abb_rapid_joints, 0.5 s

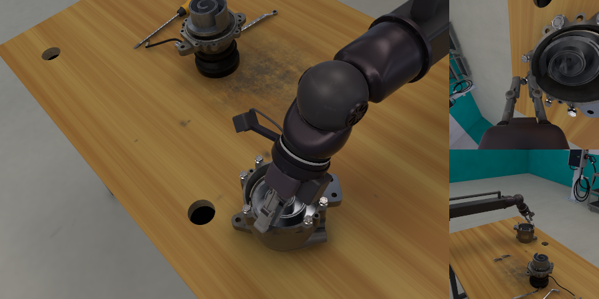R joints -86 310 313 0 -60 -98, 136 1197 131, 4 50 -87, 8 -87 -49, 12. Torso joints 560. Camera -48 1348 628, 51 -30 -81, -65 -75 -13
MoveAbsJ [-85.9,310.1,313.1,-0.1,-60.1,-98.3], vmax, fine, tool0;
g_MoveTo 12.1;
Set_torso [560.2];

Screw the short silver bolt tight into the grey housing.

MoveAbsJ [-85.9,309.9,312.7,-0.4,-60.4,-44.1], vmax, fine, tool0;
g_MoveTo 9.2;
